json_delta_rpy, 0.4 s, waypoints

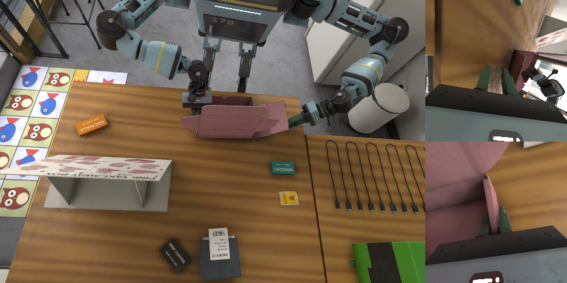R 517 -84 29, 58 11 -80, 17 -99 -1, 13. L 453 291 37, 30 -75 -59, 9 -59 80, 25. Base. Camera 984 -17 889, -42 1 -91, -15 99 8

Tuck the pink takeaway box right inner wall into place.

{"right": {"position": {"x": 1.0, "y": -1.4, "z": -5.3}, "rotation": {"roll": -0.7, "pitch": -2.7, "yaw": -0.7}}, "left": {"position": {"x": 1.8, "y": 0.3, "z": -1.2}, "rotation": {"roll": 0.0, "pitch": 0.1, "yaw": 0.0}}}
